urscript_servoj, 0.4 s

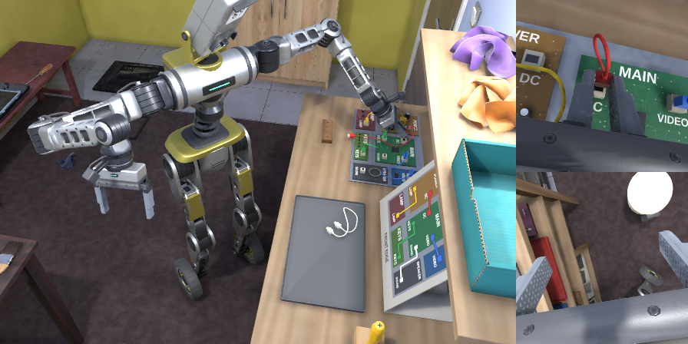R joints 127 80 -98 107 -91 105 -108, 397 -433 341, 27 -16 -95, -73 -68 -9, 110. L joints 92 98 -124 96 28 -36 86, 375 646 63, 52 51 -69, 70 -72 0, 16. Torso joints 480. Base. Camera 1157 -567 1167, -59 40 -70, 57 82 0
servoj([2.2168, 1.4025, -1.7149, 1.8742, -1.5916, 1.8371, -1.8821]) # right
rq_move(0) # right
servoj([1.5998, 1.7136, -2.1622, 1.6836, 0.4803, -0.6322, 1.4988]) # left
rq_move(218) # left
set_torso([0.480])
set_base([0.000, 0.000, 0.0000])

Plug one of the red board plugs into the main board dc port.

servoj([1.5937, 1.6999, -2.1829, 1.6706, 0.4522, -0.6178, 1.5401]) # left
rq_move(255) # left
set_base([0.000, 0.000, 0.0001])
